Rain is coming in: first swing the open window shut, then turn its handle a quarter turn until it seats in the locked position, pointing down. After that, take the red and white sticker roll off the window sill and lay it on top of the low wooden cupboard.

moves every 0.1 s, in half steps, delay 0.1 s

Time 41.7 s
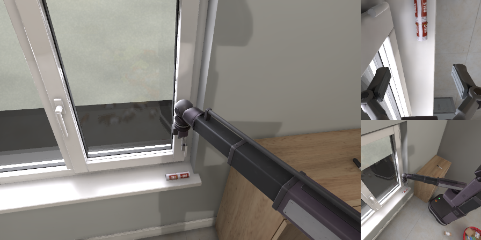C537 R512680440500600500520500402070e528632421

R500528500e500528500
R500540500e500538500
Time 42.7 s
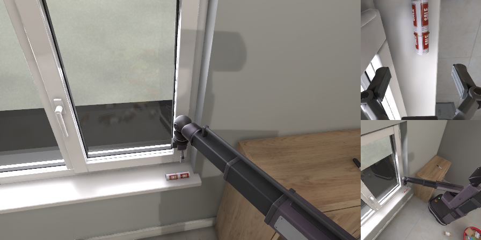C537 R512702440500600500520500402070e528655421

R500558500e500544500
R500558500e500544500
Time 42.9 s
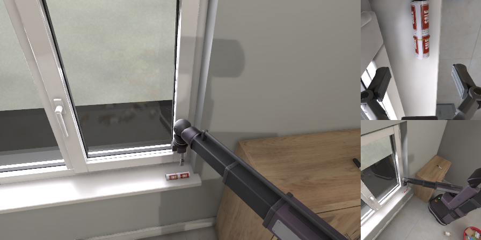C537 R512707440500600500520500402070e528660421

R500556500e500544500
R500556500e500544500
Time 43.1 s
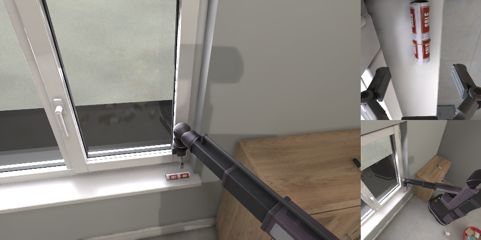C537 R512712440500600500520500402070e528665421

R500558500e500544500
R500554500e500544500
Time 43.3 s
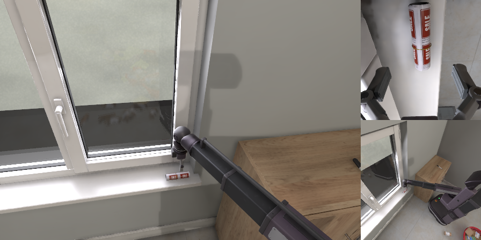C537 R512717440500600500520500402070e528670421

R500544500e500544500
R500530500e500530500
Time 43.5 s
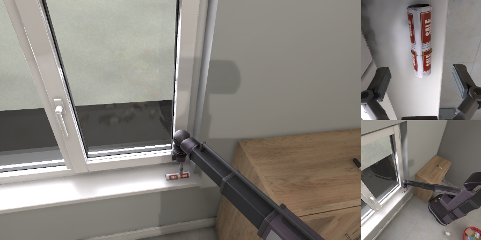C537 R512722440500600500520500402070e528675421

R500512500
hold
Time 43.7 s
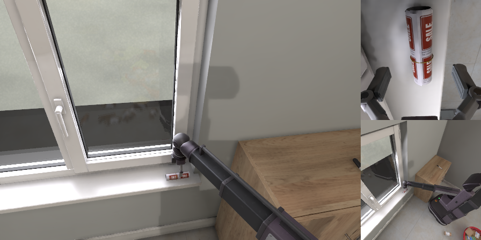C537 R512725440500600500520500402070e528676421

hold
hold
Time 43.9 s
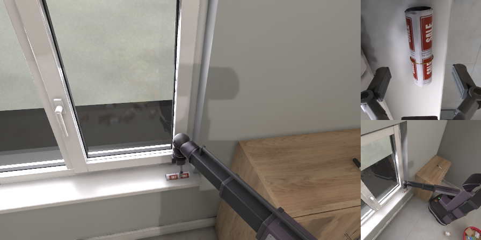C537 R512725440500600500520500402070e528676421

hold
R500510500e500510500
R500526500e500526500
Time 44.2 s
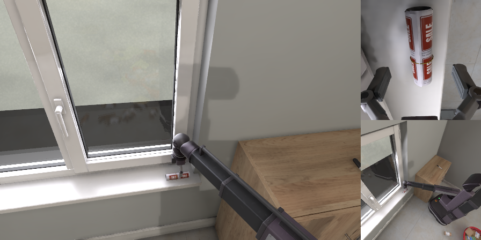C537 R512726440500600500520500402070e528677421

R500540500e500538500
R500546500e500544500
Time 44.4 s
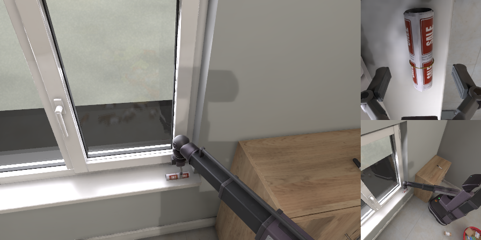C537 R512730440500600500520500402070e528681421

R500546500e500544500
R500536500e500536500
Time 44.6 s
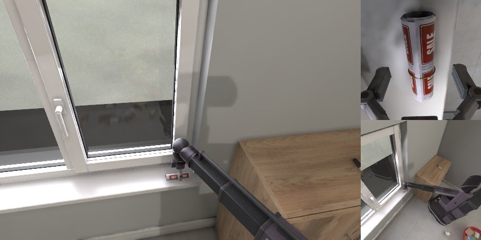C537 R512735440500600500520500402070e528686421

R500518500e500520500
hold
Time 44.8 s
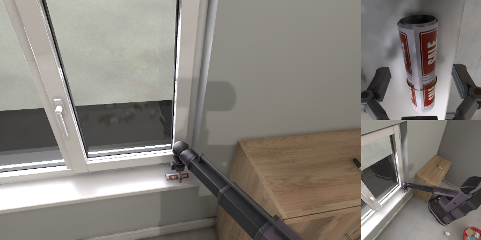C537 R512737440500600500520500402070e528689421

hold
hold
hold
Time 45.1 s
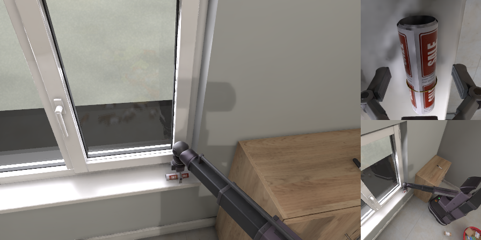C537 R512737440500600500520500402070e528688420

R500500500500500500460
R500500500500500500460
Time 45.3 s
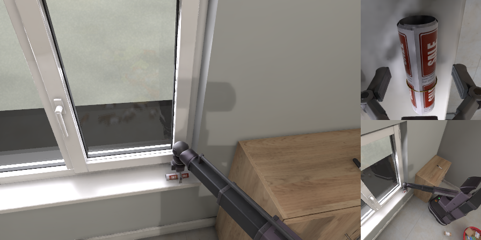C537 R512737440500600500520500402069e528688420

R500500500500500500460
R500500500500500500465
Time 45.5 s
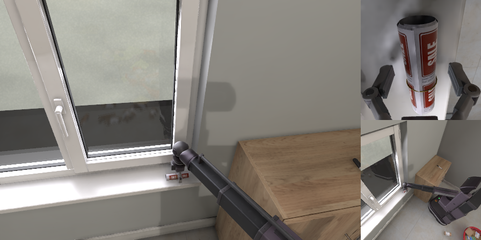C537 R512737440500600500520500402052e528688420

hold
hold
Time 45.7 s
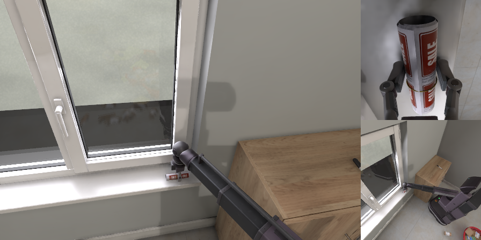C537 R512737440500600500520500402034e528688420

hold
hold
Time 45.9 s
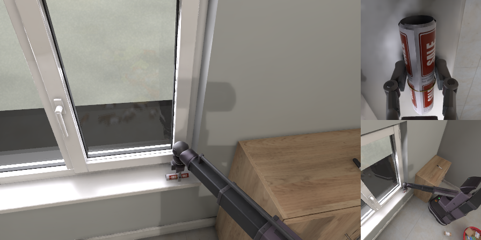C537 R512737440500600500520500402032e528688420

hold
R500500503500500500495
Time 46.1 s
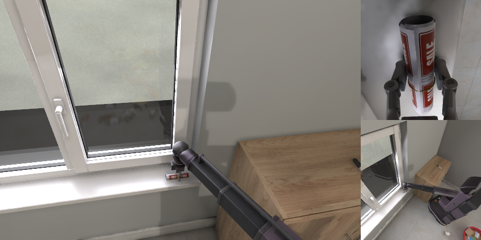C537 R512737440500600500520500402031e528688420

hold
hold
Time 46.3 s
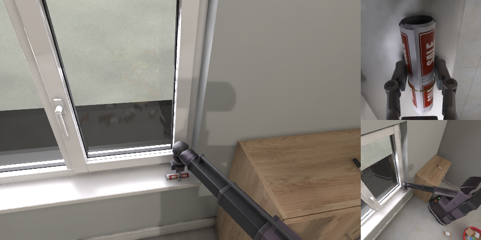C537 R512737440500600500520500402031e528688421

R500500500
hold
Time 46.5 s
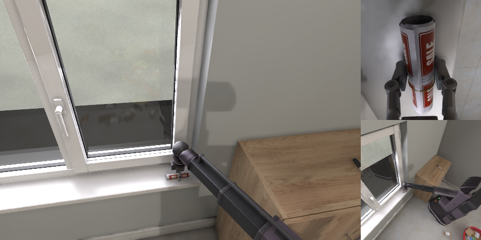C537 R512737440500600500520500402030e528688421

hold
hold
R500494500e500494500
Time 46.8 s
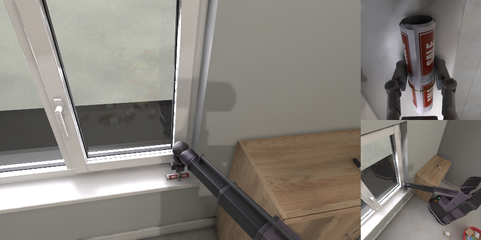C537 R512737440500600500520500402030e528688421

R500484500e500484500
R500472500e500474500
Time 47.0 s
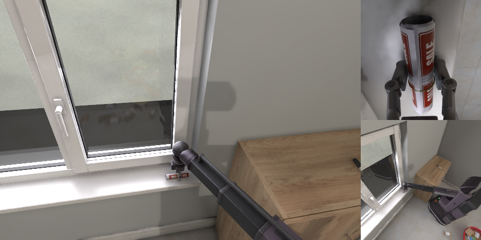C537 R512736440500600500520500402030e528687421

R500464500e500466500
R500456500e500460500
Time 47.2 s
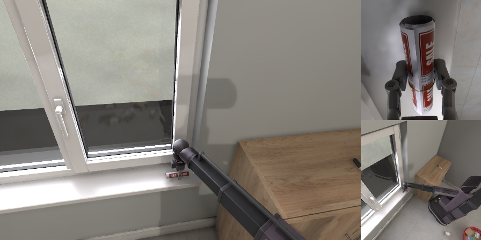C537 R512732440500600500520500402030e528683421

R500450500e500456500
R500442500e500456500
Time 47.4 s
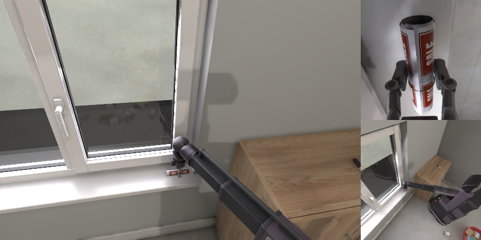C537 R512727440500600500520500402030e528678420

R500442500e500456500
R500442500e500456500
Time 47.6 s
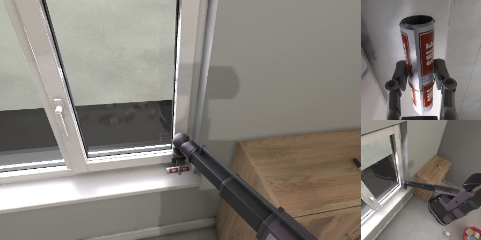C537 R512722440500600500520500402030e528673420

R500442500e500456500
R500440500e500456500
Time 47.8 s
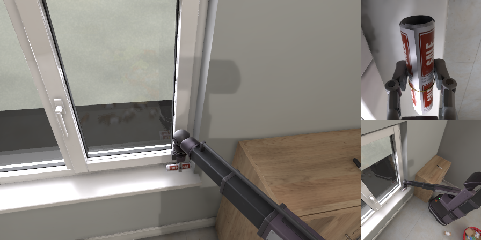C537 R512717440500600500520500402030e528668420

R500440500e500456500
R502442501e500456500
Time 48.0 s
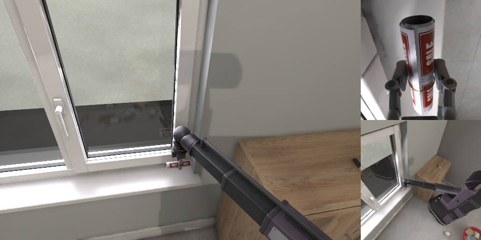C537 R512712440500600500520500402030e528663420

R502442501e500456500
R500442500e500456500
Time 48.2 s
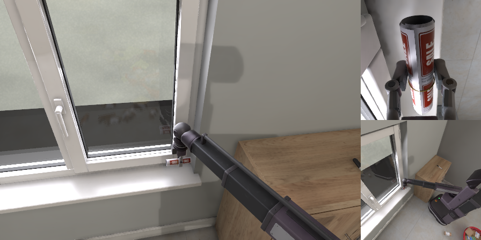C537 R512707440500600500520500402030e528658421

R500442500e500456500
R500442500e500456500
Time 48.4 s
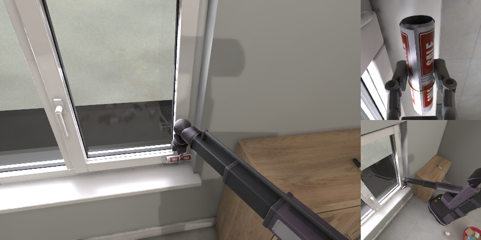C537 R512702440500600500520500402030e528653421

R500440500e500456500
R500442500e500456500
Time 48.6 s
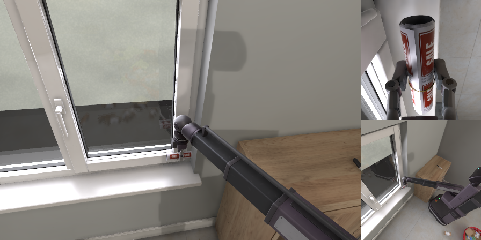C537 R512697440500600500520500402030e528648421

R500442500e500456500
R500442500e500456500
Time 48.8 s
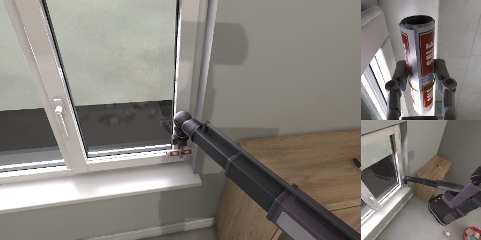C537 R512692440500600500520500402030e528643421

R500444500e500456500
R500442500e500456500
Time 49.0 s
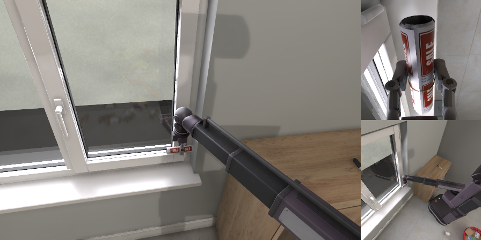C537 R512687440500600500520500402030e528638421

R500442500e500456500
R500444500e500456500
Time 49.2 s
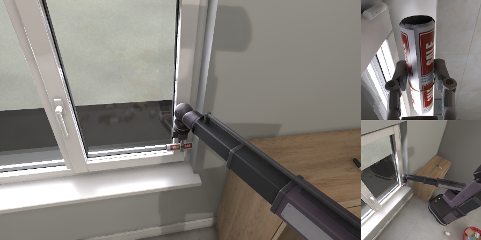C537 R512682440500600500520500402030e528633421

R500450500e500456500
R500460500e500460500
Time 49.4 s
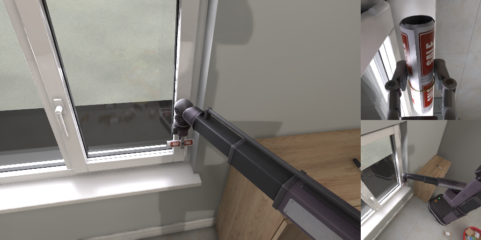C537 R512677440500600500520500402030e528628421

R500474500e500474500
R500488500e500488500
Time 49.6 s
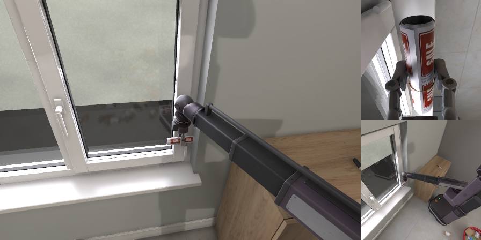C537 R512674440500600500520500402030e528625421

hold
hold
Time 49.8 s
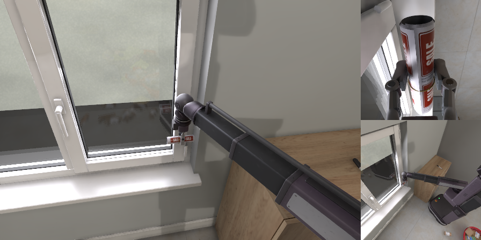C537 R512673440500600500520500402030e528624421

hold
R518500489
R539500477503500500500
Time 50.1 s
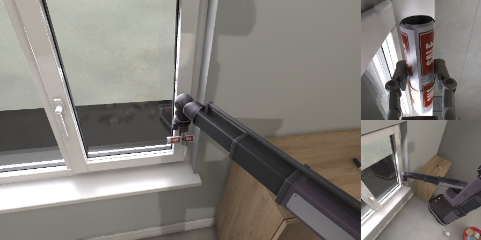C537 R513673439500600500520500402030e529625420

R567498467
R586500464503500500500
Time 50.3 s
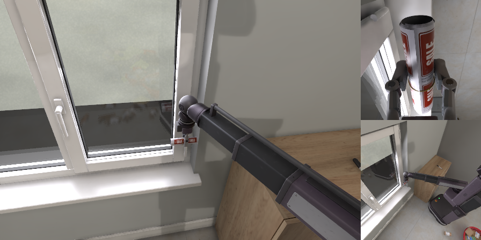C537 R520673436500600501520501402030e536625415

R595500469
R598500476503498500500
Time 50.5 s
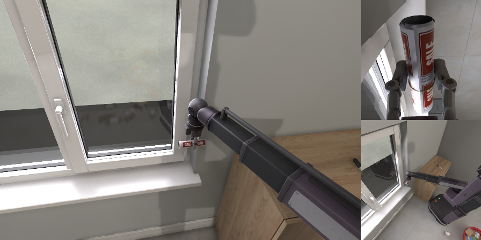C537 R530673432500600502520502402030e546625411

R599500484
R601500488501500498500
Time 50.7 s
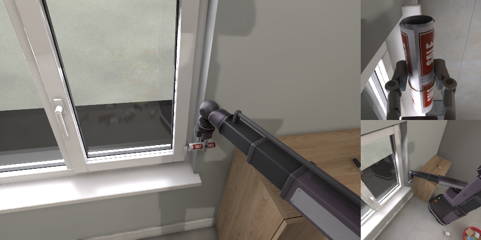C537 R541673430500600503520503402030e556625408

R602500494
R601500498
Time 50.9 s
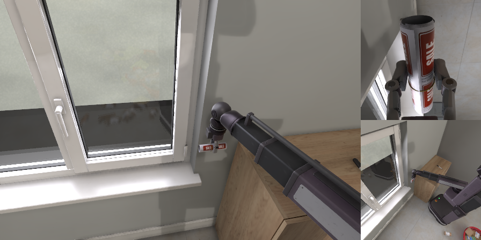C537 R552673429500600503520503402030e565625406

R602500501498500499500
R602500501
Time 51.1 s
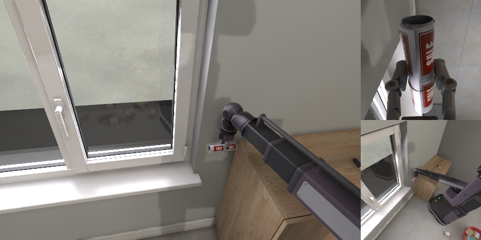C537 R563673429500600502520502402030e575625406

R602500504
R602500504
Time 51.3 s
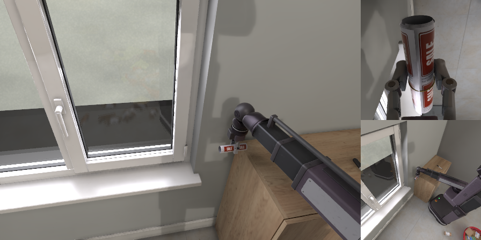C537 R574673430500600502520502402030e585625406

R602500504498500499500
R600500502
